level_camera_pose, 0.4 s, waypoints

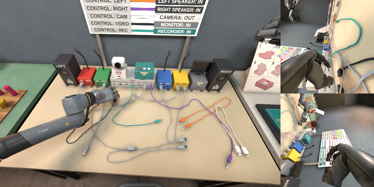R 407 206 400, 4 69 72, -91 -26 31, 8, tips 17 29 107, 25 64 108, 6 44 75, -13 41 66. L -153 545 445, 10 67 74, -96 26 -10, 16, tips 17 -24 123, 26 -69 125, 6 -44 75, -13 -40 66. Base. Head 0 50. Camera 600, 0 77 64, 100 0 0
R602552350504569572409474531008t500500500i500500500m500500500r500500500 L462636361510567574404526490016t500500500i500500500m500500500r500500500 B500500500 E500500

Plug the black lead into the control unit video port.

R602552350504569572409474531009i500500501r500500499 L463647363511567573404526490016t500500501i500501500
